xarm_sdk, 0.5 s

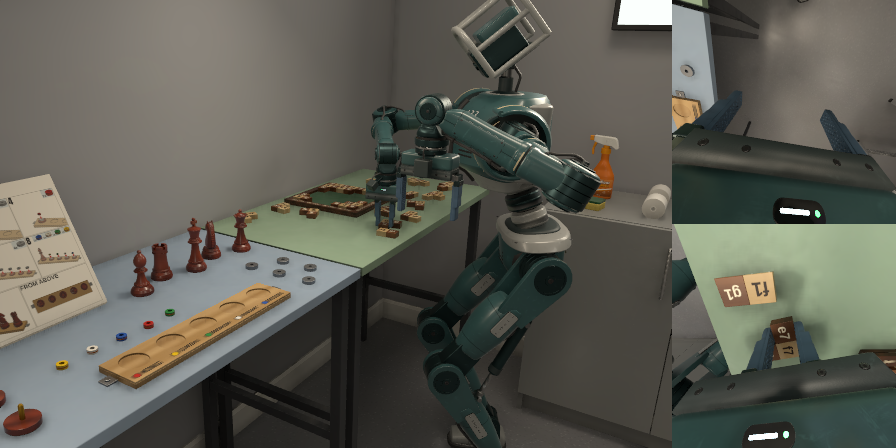R 332 -66 820, 0 0 -100, 96 -29 0, 29. L 266 439 1013, 0 1 -100, -86 50 0, 110. Base. Camera 406 1660 1373, 4 -95 -31, -100 -5 2
right.set_servo_cartesian([332.4, -66.2, 820.3, -179.9, 0.2, 73.3])
right.set_gripper_position(226)
left.set_servo_cartesian([265.6, 438.6, 1012.8, 179.8, 0.3, -120.2])
left.set_gripper_position(850)
base.move(0.0, 0.0, 0.0)

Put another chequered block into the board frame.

right.set_servo_cartesian([332.8, -67.1, 828.3, -179.9, 0.2, 73.3])
right.set_gripper_position(133)
base.move(0.1, 0.2, 0.0)
